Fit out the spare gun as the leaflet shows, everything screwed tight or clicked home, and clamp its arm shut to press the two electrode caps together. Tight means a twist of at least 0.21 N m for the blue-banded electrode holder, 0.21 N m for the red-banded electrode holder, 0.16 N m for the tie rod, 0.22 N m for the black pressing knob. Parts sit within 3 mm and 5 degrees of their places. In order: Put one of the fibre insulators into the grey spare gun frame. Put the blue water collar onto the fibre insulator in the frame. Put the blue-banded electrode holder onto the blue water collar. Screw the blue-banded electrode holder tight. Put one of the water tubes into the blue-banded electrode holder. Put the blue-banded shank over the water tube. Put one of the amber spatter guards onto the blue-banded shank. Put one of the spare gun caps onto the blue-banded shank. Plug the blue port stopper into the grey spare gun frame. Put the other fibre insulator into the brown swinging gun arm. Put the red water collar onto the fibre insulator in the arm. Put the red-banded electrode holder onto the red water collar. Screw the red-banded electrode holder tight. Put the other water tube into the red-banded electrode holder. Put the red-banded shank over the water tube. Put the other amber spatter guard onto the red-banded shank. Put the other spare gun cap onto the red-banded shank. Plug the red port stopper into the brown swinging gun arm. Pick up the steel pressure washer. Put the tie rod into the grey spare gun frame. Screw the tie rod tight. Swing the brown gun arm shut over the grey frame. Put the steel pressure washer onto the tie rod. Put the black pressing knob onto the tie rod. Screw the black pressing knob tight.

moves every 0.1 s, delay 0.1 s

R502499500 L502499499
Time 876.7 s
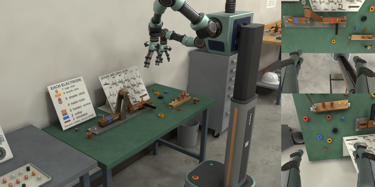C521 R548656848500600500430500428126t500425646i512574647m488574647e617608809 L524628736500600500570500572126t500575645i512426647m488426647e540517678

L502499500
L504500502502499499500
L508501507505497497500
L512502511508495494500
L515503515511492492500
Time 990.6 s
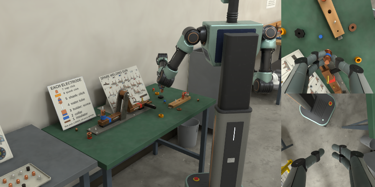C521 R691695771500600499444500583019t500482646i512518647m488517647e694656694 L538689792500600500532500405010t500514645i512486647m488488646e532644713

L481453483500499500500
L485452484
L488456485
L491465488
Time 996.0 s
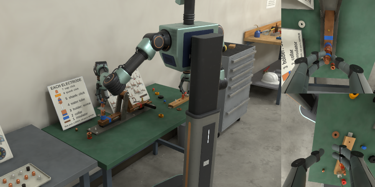C521 R585695773500600500411500545019t500482646i512518647m488517647e626656708 L438684703499600501575502433010t500514645i512486647m488488646e466628628

L502512500t500482492i500515494m500513495
L502511500i500516493m500514494
L502511500
L501510499
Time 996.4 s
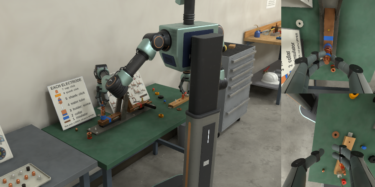C521 R585695773500600500411500545019t500482646i512518647m488517647e626656708 L438689703499600501575502433009t500513645i512487647m488489646e469632629

L501508500
L501507500
L501508500
L501510500
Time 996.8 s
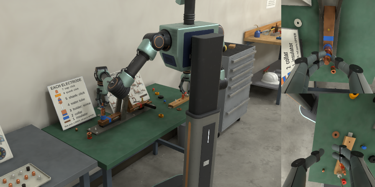C521 R586695773500600500411500545019t500482646i512518647m488517647e626656708 L438692703498600501574502433008t500513645i512487646m488490646e471634630

hold
L501506500
L501501500
L501496500
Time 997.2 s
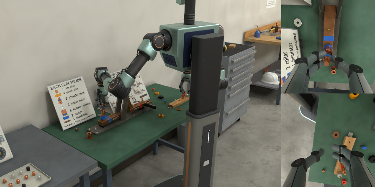C521 R586695773500600500411500545019t500482646i512518647m488517647e626656708 L438692703498600501575502433007t500513645i512488645m488490645e471634630

L501494500
L502492500
L502492500
hold
